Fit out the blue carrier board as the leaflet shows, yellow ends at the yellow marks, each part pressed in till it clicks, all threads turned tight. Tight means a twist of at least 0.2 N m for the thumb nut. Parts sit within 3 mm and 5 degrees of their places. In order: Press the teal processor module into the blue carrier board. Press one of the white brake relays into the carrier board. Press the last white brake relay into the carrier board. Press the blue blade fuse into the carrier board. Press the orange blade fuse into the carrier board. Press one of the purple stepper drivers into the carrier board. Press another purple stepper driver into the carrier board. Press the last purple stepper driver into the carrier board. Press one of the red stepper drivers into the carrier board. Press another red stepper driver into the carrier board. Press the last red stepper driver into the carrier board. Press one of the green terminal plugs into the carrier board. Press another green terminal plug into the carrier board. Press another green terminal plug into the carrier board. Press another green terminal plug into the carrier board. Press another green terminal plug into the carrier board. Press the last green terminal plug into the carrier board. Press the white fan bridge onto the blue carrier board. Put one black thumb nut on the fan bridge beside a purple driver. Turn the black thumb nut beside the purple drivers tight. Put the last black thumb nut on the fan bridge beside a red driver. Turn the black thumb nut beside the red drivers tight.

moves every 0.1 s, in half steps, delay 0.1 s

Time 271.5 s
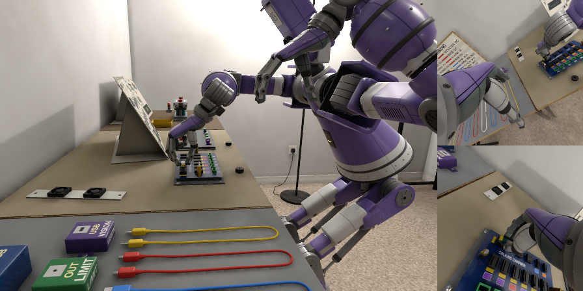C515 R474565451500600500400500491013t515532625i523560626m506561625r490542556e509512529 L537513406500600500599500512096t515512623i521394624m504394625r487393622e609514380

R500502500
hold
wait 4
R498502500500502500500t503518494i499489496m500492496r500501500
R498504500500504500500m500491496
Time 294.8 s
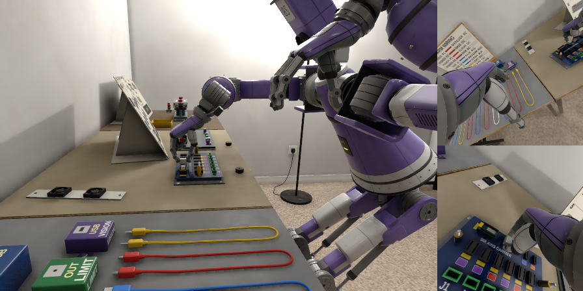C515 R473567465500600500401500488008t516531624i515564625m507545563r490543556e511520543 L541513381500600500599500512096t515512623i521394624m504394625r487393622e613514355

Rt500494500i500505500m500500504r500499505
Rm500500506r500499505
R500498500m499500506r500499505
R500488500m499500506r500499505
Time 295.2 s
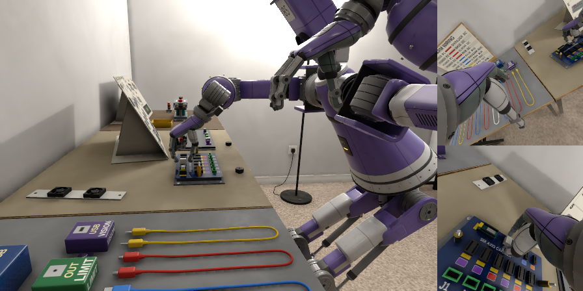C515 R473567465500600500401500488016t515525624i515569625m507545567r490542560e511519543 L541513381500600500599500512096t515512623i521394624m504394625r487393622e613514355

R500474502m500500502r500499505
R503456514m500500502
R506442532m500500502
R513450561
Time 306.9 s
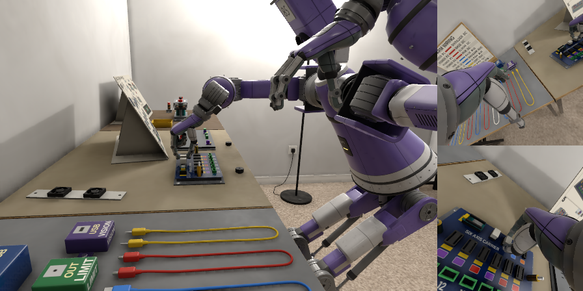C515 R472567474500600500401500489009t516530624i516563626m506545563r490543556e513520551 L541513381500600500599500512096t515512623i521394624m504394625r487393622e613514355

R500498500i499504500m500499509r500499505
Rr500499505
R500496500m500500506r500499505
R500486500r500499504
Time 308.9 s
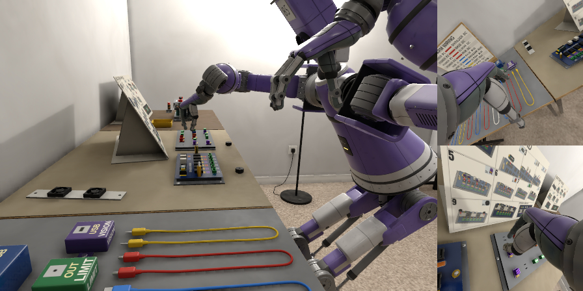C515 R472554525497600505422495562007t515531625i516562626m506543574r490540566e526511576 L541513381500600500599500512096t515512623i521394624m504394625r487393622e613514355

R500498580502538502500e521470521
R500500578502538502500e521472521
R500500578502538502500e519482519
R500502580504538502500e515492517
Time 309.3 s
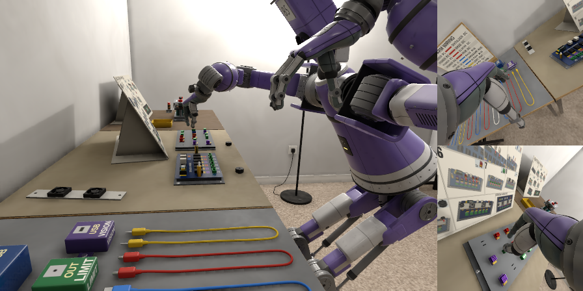C515 R472554540497600507440493579007t515530625i516562626m506543574r490540566e530507580 L541513381500600500599500512096t515512623i521394624m504394625r487393622e613514355

R498500578504538502500e517488513
R498500580502538502500e517482513
R500500578502538502500e515482511
R500500576502538502500
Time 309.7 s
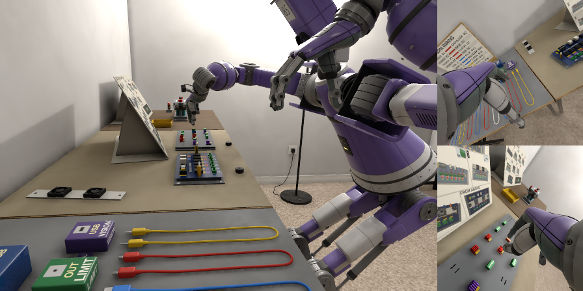C515 R472554557497600509465490593007t515530625i516562626m506543574r490540566e534504583 L541513381500600500599500512096t515512623i521394624m504394625r487393622e613514355

R498504576502536502500
R500514578502536502500
R500524570504530502500
R499538552502516500500
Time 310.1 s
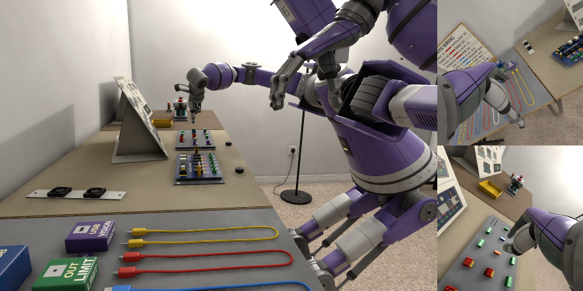C515 R472555574499599511492489599007t515530625i516562626m506543574r490540566e537505586 L541513381500600500599500512096t515512623i521394624m504394625r487393622e613514355

R498546536502506500500
R499538518
R502526506
R500512500
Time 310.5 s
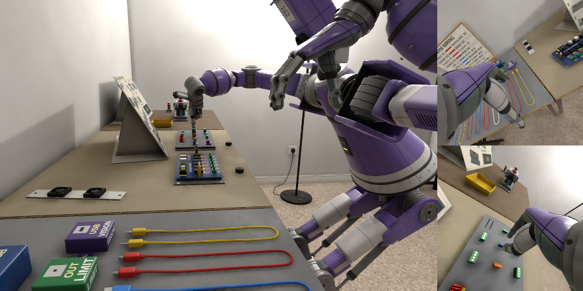C515 R471564582499599512500488599007t515530625i516562626m506543574r490540566e537508587 L541513381500600500599500512096t515512623i521394624m504394625r487393622e613514355

hold
hold
hold
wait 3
R500506500
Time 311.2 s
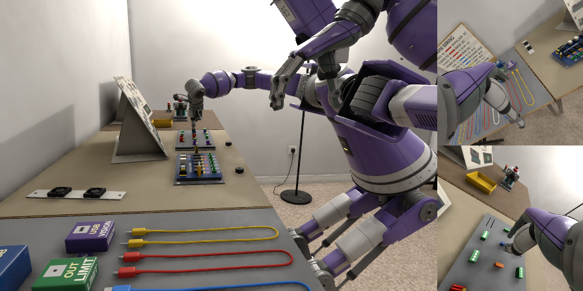C515 R471565582499599512499488599007t515530625i516562626m506543574r490540566e537509587 L541513381500600500599500512096t515512623i521394624m504394625r487393622e613514355

R500512502500502500500
R500518502
R500522500
R500520500
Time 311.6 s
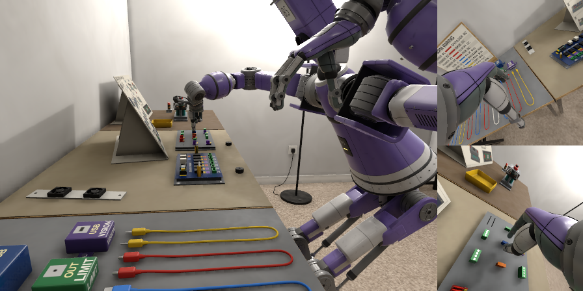C515 R471568583499599512500488599007t515530625i516562626m506543574r490540566e537509587 L541513381500600500599500512096t515512623i521394624m504394625r487393622e613514355

R500512500t500504500i500497500
R500506500t500506500i500494500
R500504500t500506500
Rt500506500i501494500
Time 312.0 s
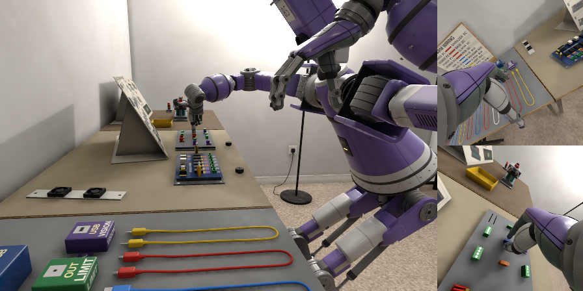C515 R471570582499599512500488599002t515534625i516559626m506543574r490540566e537511587 L541513381500600500599500512096t515512623i521394624m504394625r487393622e613514355

R500504502t500505500i501494500
R500502502t500505500i501494500
Rt500503499i500496499
Rt501507497i501492496m500500498r500500499
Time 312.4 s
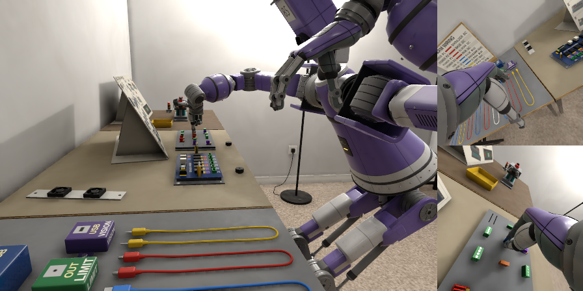C515 R471570582499599512500488599000t515538625i516555627m506543574r490540566e537511587 L541513381500600500599500512096t515512623i521394624m504394625r487393622e613514355

R502500500t502512495i502489495m500500497r500500497
Rt502514495m500500497
R500500500500502500500i502489496m500500497r500500497
Rm500500497r500500497
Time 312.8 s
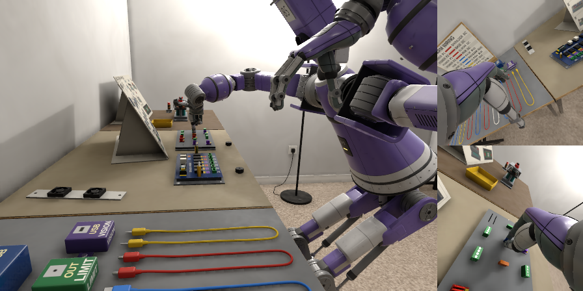C515 R472570583499599512500488599000t515539624i517554625m506543571r490540563e537511587 L541513381500600500599500512096t515512623i521394624m504394625r487393622e613514355

Rm500500497
R500496500i502488496m500500497r500500497
R500484500
R500468498t501511497i501489496m500500497r500501497
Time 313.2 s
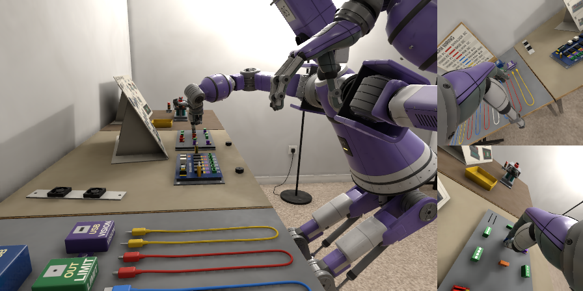C515 R472569583499599512501488599000t515539624i517554626m506543567r490541559e537510587 L541513381500600500599500512096t515512623i521394624m504394625r487393622e613514355

R501444488e498476498
R499426472m500500497r500501498e495466490
R499430440t502511496i502490496r500501498e483462477
R498450414m500501498e470454460
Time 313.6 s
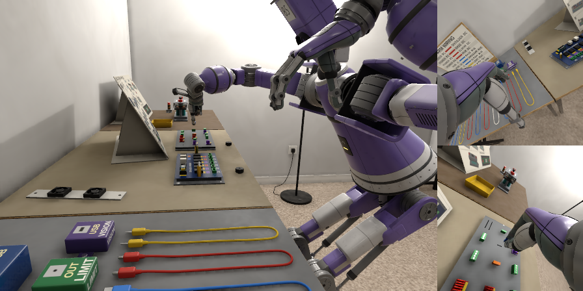C515 R471557578499599512501488599000t515539625i516554626m506544565r490542557e537506586 L541513381500600500599500512096t515512623i521394624m504394625r487393622e613514355

R499474398r499501499e463454448
R500488388m500501499e455456434
R500498388e456464428
R498500386e458464420
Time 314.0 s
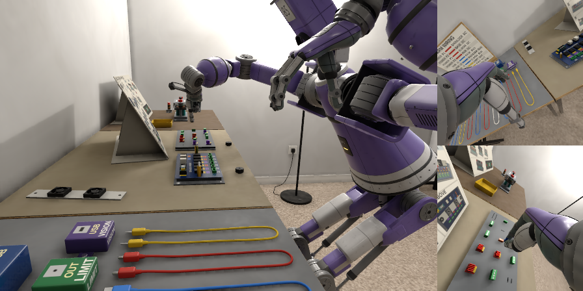C515 R471552556499599512501488599000t515539624i517554626m506545563r489543556e529497575 L541513381500600500599500512096t515512623i521394624m504394625r487393622e613514355

R500500388498498500500e460476420
R500500386e464478414
R500500388e469480408
R500500386e471488402
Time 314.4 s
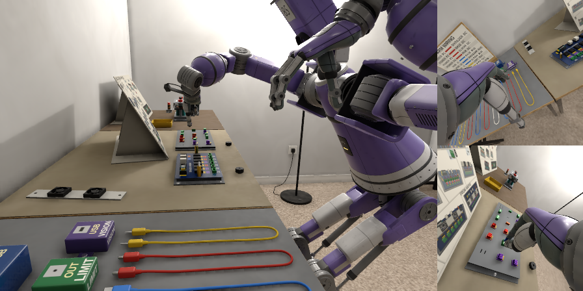C515 R471552532499599512500488599000t515539624i517554626m506545563r489543556e520491558 L541513381500600500599500512096t515512623i521394624m504394625r487393622e613514355

R500500388e479486399
R500500384e483492395
R498498386e487506399
R500504388e489520399
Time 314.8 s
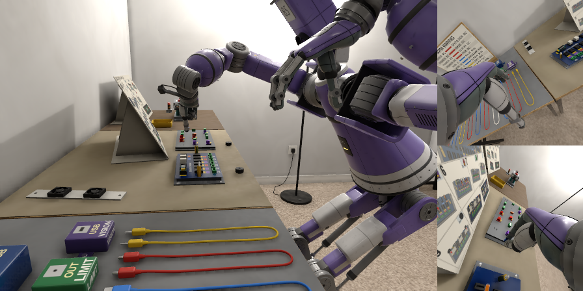C515 R471552507499599512500488599000t515539624i517554626m506545563r489543556e515488536 L541513381500600500599500512096t515512623i521394624m504394625r487393622e613514355

R500516392e493530398
R499530402e499536404
R500544430e499542432
R500552460e494550464
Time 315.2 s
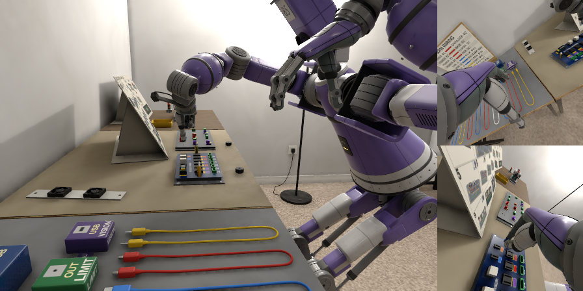C515 R471556485499599512500488599000t515539624i517554626m506545563r489543556e514494514 L541513381500600500599500512096t515512623i521394624m504394625r487393622e613514355

R499544484e493546490
R500528496e494528500
Re496512502
hold
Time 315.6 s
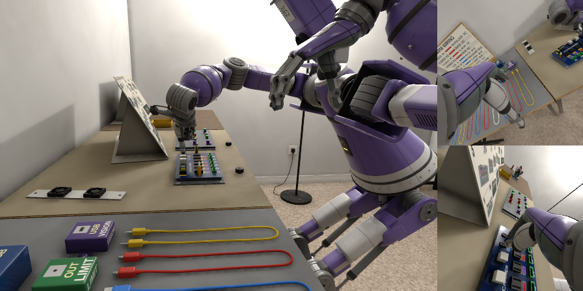C515 R471564482499599512500488599000t515539624i517554626m506545563r489543556e513503510 L540512381500600500599500512096t515512623i521394624m504394625r487393622e613514355

hold
R498500500
Rt503510497
hold
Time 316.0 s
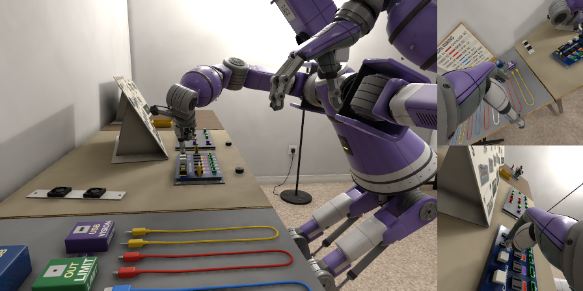C515 R471565482499599511500489599000t515539624i517554626m506545563r489543556e513503510 L541513381500600500599500512096t515512623i521394624m504394625r487393622e613513355

hold
R502504502
R502506502
hold
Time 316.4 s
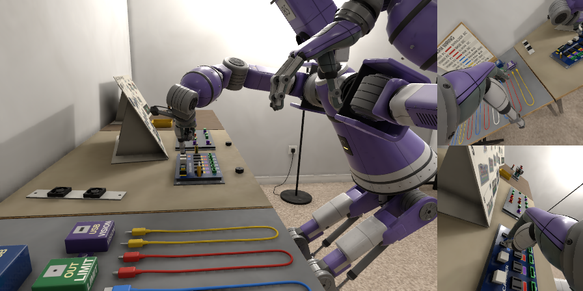C515 R471565482499599511500489599000t516539624i517554626m506545563r489543556e513503510 L541513381500600500599500512096t515512623i521394624m504394625r487393622e613513355

hold
hold
R502504500t502513496i502488496
R502506500t502513495i502487495
R500506500
